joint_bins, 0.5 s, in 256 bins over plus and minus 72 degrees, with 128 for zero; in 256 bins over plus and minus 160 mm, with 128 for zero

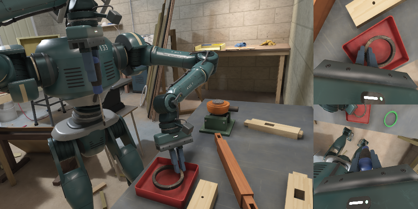R joints 115 26 -76 113 -59 103 -133, 312 -60 1128, 0 0 -100, 72 -69 0, 28. L joints 79 38 -102 115 56 -70 -112, 433 106 809, 30 -7 -95, -29 -96 -2, 10. Torso joints 358. Base. Camera 837 -253 1227, -76 55 -34, 61 78 -10

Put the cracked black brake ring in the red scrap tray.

128 128 128 128 128 128 128 1 124 127 126 125 123 131 129 16 128 128 128 128
